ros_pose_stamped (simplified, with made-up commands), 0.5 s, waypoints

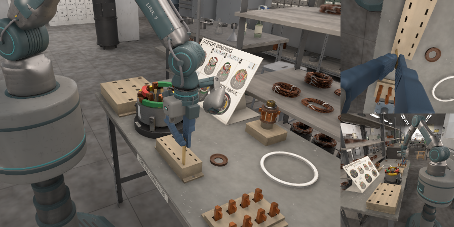R 227 -522 126, 1 0 -100, 94 -33 1, 3. Base. Camera -292 -941 567, 65 60 -46, 68 -74 0
pose: {position: {x: 0.2266, y: -0.5220, z: 0.1260}, orientation: {x: 0.816, y: 0.578, z: 0.001, w: 0.003}}
gripper: {position: 0.0030}
base: {forward: 0.0000, left: 0.0000, turn_left: 0.000}

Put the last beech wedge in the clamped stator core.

pose: {position: {x: 0.2468, y: -0.4844, z: 0.2223}, orientation: {x: 0.849, y: 0.528, z: -0.001, w: 0.002}}
gripper: {position: 0.0000}
base: {forward: 0.0001, left: 0.0003, turn_left: 0.000}
